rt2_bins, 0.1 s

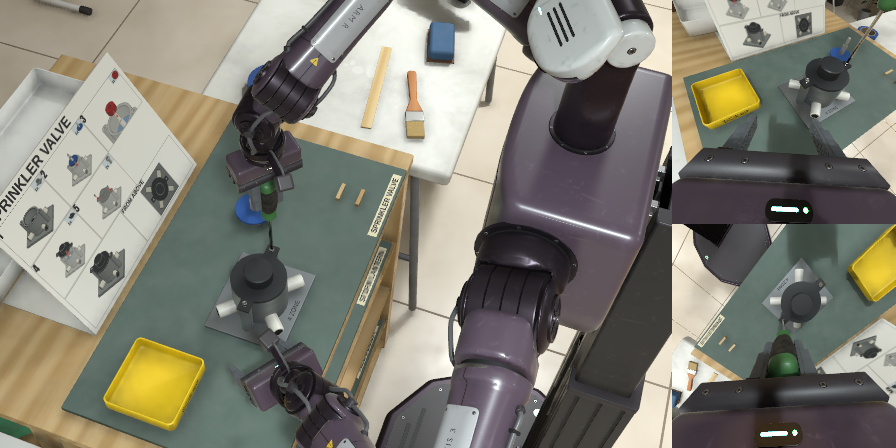R 493 -5 252, 1 -1 -100, 65 76 0, 29. L 422 215 129, 63 -43 -64, -56 -83 0, 76. Base. Camera 91 801 1434, 19 -55 -81, -94 -35 1

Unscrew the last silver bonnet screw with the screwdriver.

0 128 128 128 128 128 128 254 128 128 128 128 128 128 80 128 128 128
